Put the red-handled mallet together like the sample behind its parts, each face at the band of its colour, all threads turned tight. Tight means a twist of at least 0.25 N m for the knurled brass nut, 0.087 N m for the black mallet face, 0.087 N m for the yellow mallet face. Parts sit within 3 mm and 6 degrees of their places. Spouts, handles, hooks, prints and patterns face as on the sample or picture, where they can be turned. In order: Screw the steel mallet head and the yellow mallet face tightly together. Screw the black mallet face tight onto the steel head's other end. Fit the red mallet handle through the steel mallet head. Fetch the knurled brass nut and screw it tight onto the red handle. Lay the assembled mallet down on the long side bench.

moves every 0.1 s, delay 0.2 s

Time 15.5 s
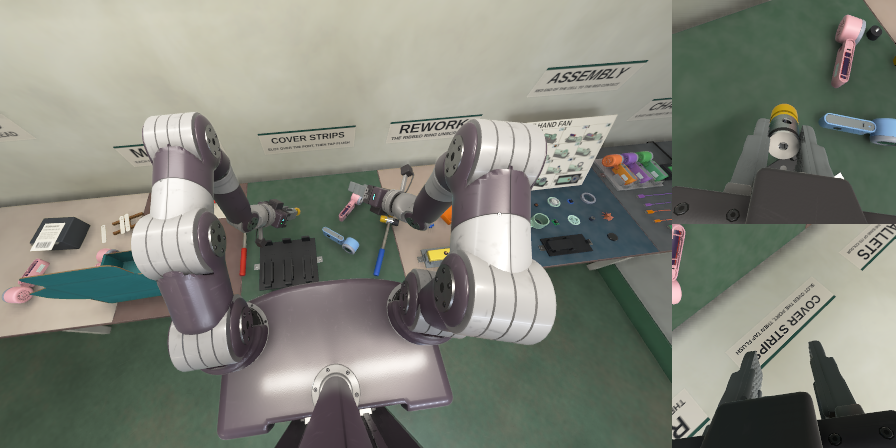C562 R513648363433540563428445458046e548559305 L462682360546571554588472462028e437571324

R483501492515477502500 L514479498480478455500
R483503490514478503500 L514479498477482456500
R484504489514478504500 L515480496473486456500
R486506487514479505500 L515481493470490457500
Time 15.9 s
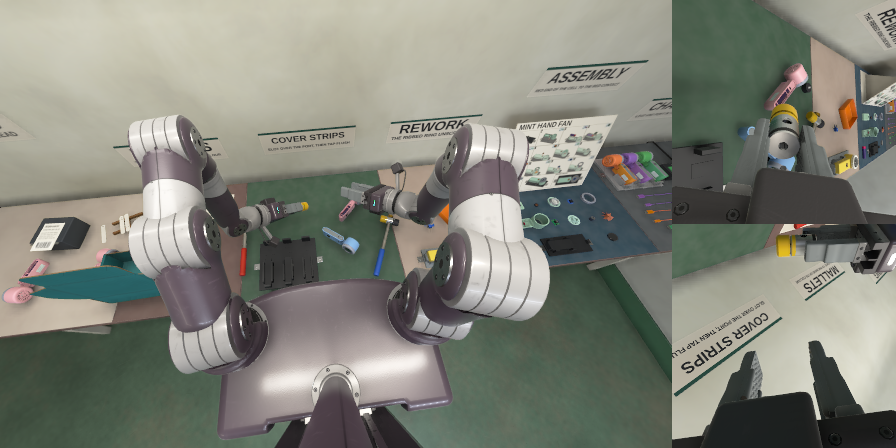C562 R505649359413525543450457425046e551568312 L469673359569550552555417506028e429574326

R488507485513479505500 L515482490467494459500
R489508484513480506500 L515483486464498461500
R490510483512480506500 L515485482461502463500
R492512482512480507500e501527527 L513488479459507467500e496514506
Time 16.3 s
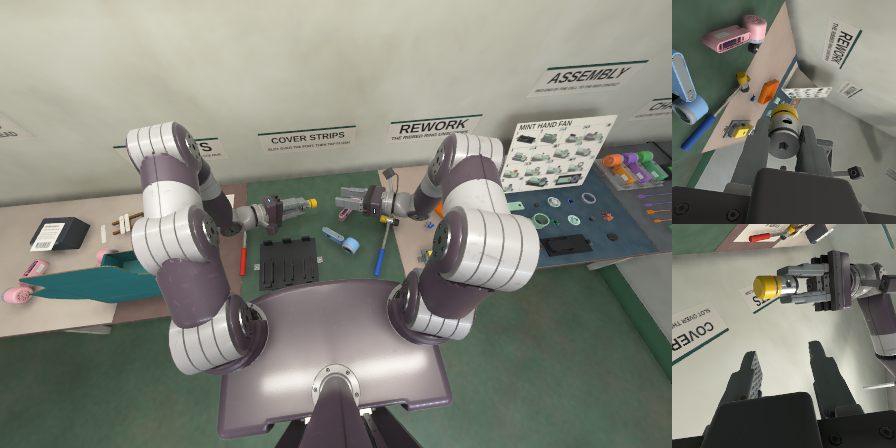C562 R500652354403514521476469408046e553580320 L475666355587529541506413549028e425580328

R494512482512481508500 L512490477459510471500
R497512483510484507500 L510493478462512476500
R498510485508487505500 L508495481469511482500
R499506491504493503500 L504497488483506491500
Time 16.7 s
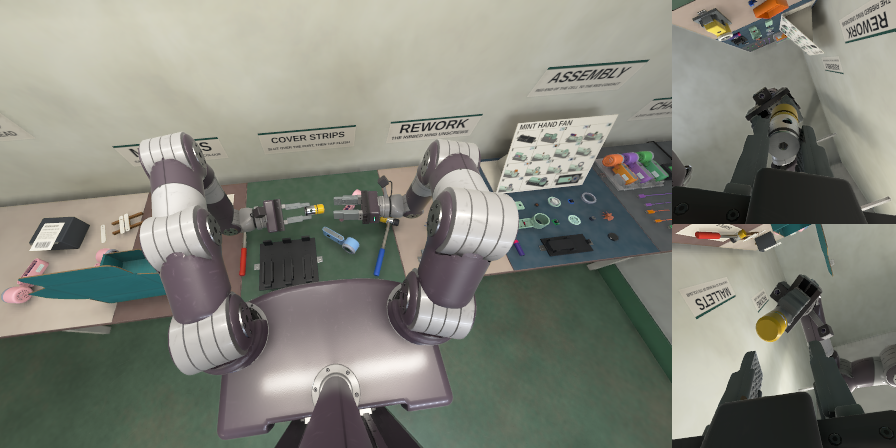C562 R497658346400501492507486401046e552591329 L480660344599504515487465593028e424589330

hold
hold
R500499499 L500499499
R500499499
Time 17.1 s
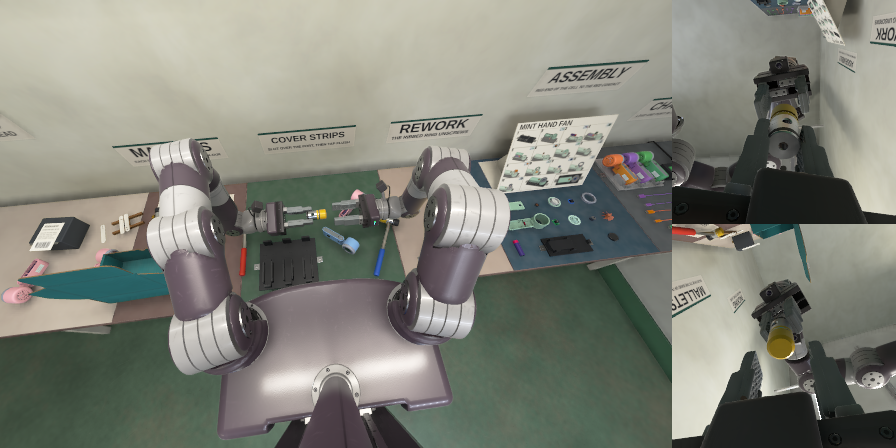C562 R497659345401500488511489401046e552595330 L481660343599500512489474596028e424591331

hold
hold
R499498499
hold
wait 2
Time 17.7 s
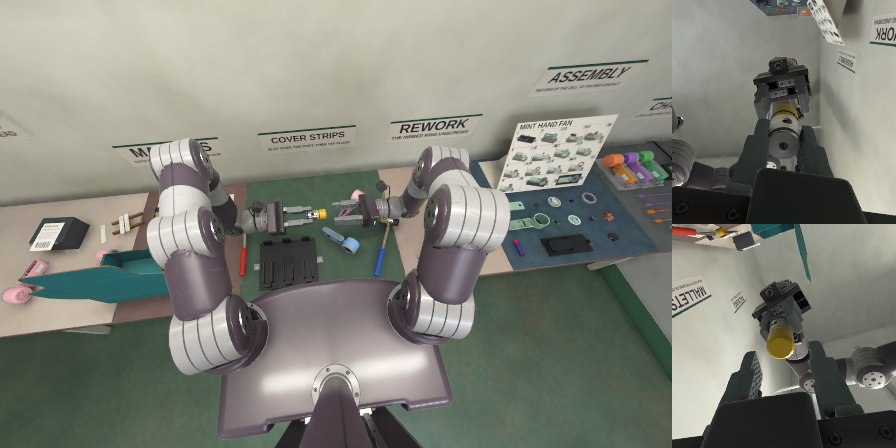C562 R497659345401500489511488401046e552594330 L481660343599501512489474596028e424591331

R493500500
R486501500500499501500
R482500499
R483500498
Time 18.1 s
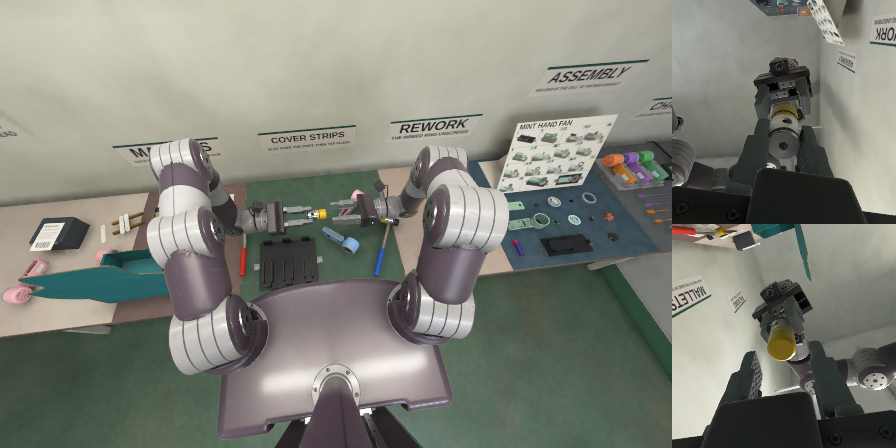C562 R494659345401499488512489401046e549595331 L481660343599501512489474596028e424591331

R487499497
R492499497
hold
hold
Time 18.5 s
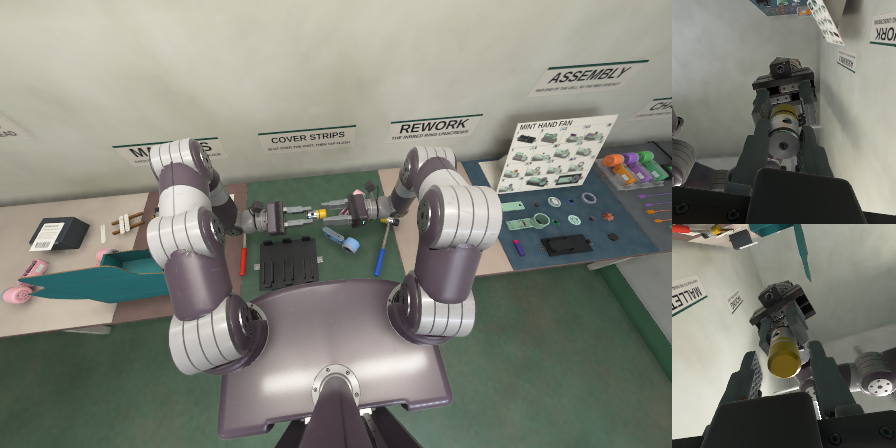C562 R488659345401499488512489401046e545595331 L481660343599501512489474596028e424591331

R500499499500500500460
R500499499500500500460
R500500499501500500468
hold
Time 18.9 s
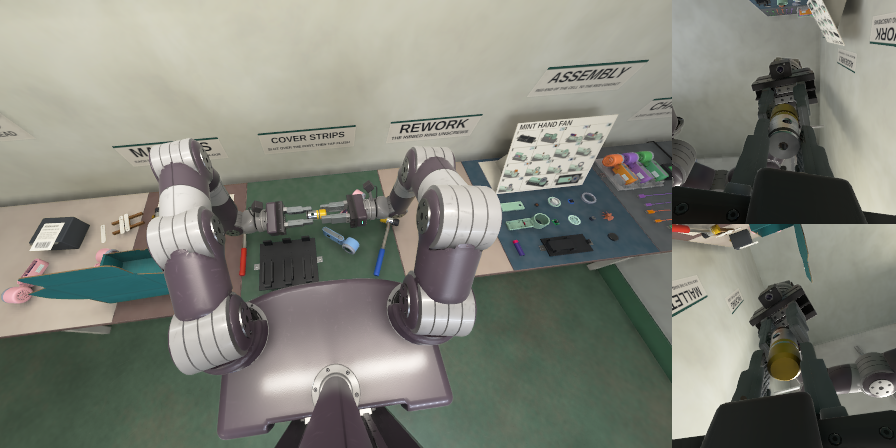C562 R488659345401499488512488401028e545595331 L481660343599501512489474596028e424591331

R500499499496500499500 L500499499504501500500
R500499499477500496500 L500499499523501502500
R500499499457500494500 L500499498544500505500
R500499499447500493500 L501499498553501506500
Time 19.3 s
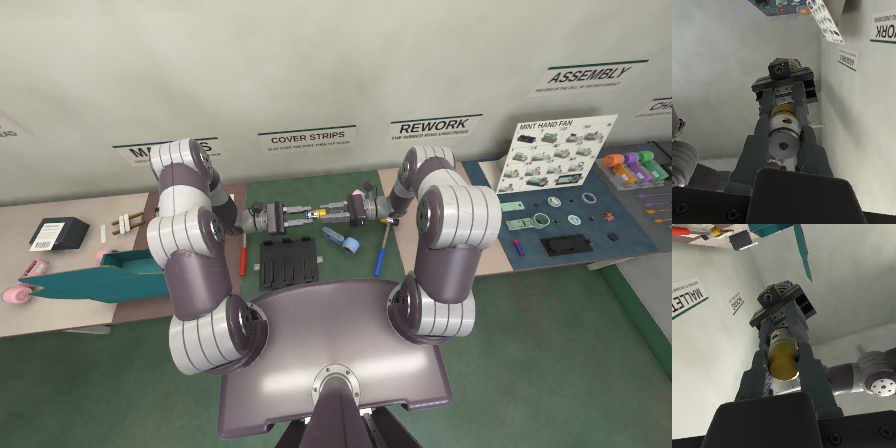C562 R488659345401500488512475404027e545594331 L481660343599500512489460591028e424592331

R501499499445500493500 L501498499555501506500
R501499499445500493500 L501499499555501507500
R500499499445499493500 L500499499555501507500
R500500498445499493500 L500499498555501506500
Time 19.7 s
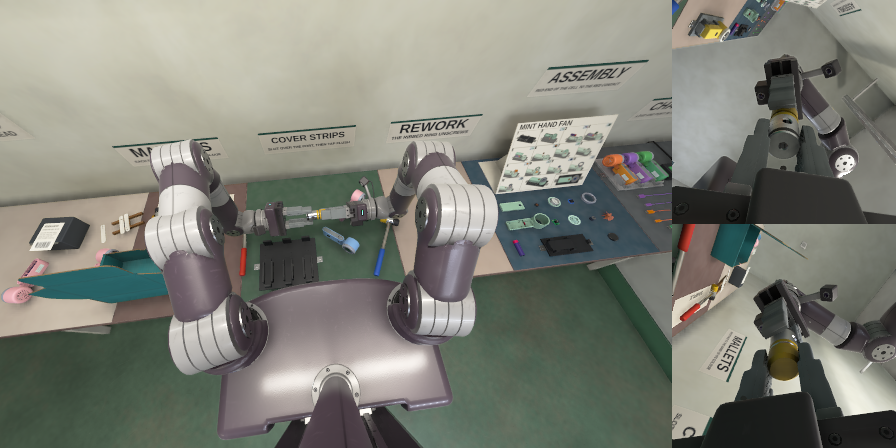C562 R488659345401499489505408462027e545594334 L481660343599500512498403524028e425591331

R500499498445499493500 L500498499556501506500
R500499498445499493500 L500498499555501506500
R500499498445499494500 L500498499555500505500
R500500498445499494500 L500499499556500505500
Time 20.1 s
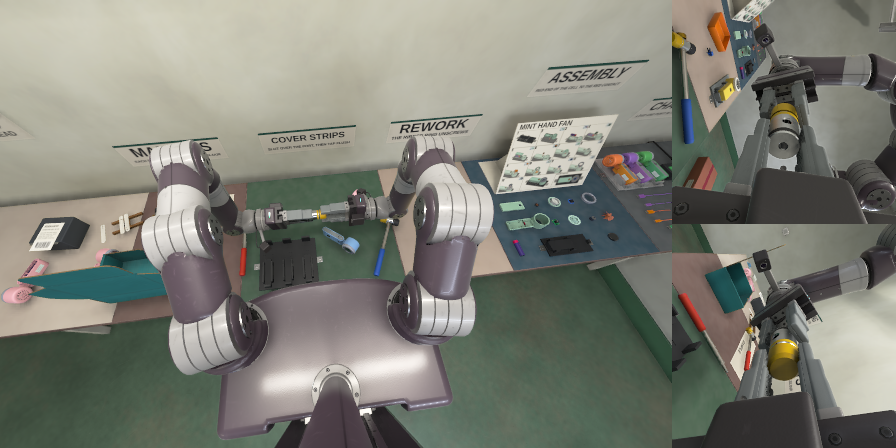C562 R488659345401500489495410543027e545593337 L481660343599501511507417445028e425591330

R500499499445499493500 L500499499556500506500
R500499499445499493500 L500498499555501506500
R501499498445499493500 L500498499555501506500
R501500498445499493500 L501499498555501506500
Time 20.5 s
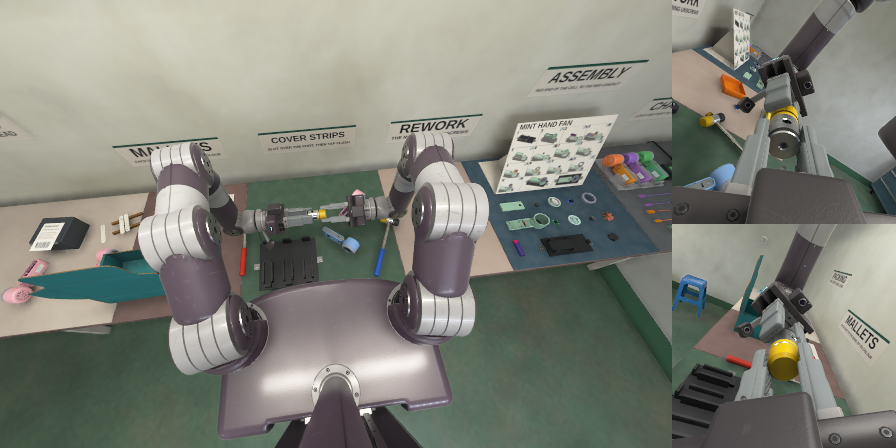C562 R487659345401499489490472595027e545593339 L481660343599500512511486402028e425592329

R501499499445499493500 L500499499556501506500
R500499499445498493500 L500499499556501506500
R500499499445498493500 L500499498555501507500
R500500499445498493500e500500502 L500499498555501507500e500499500
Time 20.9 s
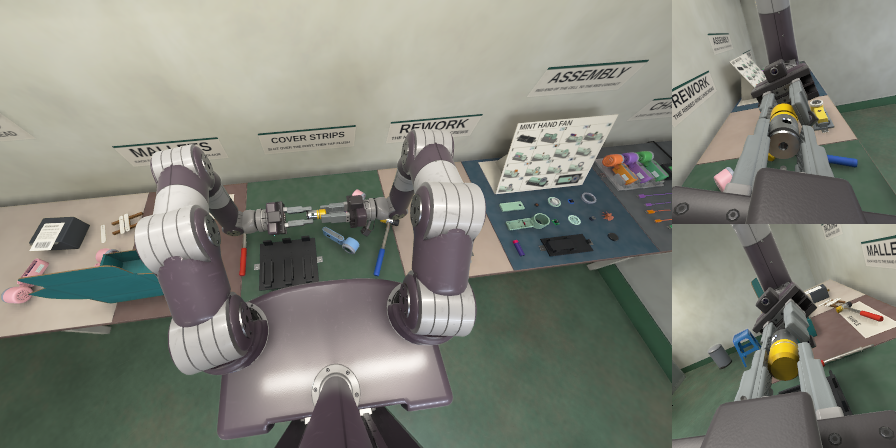C562 R488659345401499489490543590027e545592341 L481660343599500512510556418028e426592328

R500499499445499493500 L500499498555501507500
R500499499446499493500 L500499499555501506500
R501499499445499493500 L500499499555501506500
R501499499445500493500 L501499499555500506500
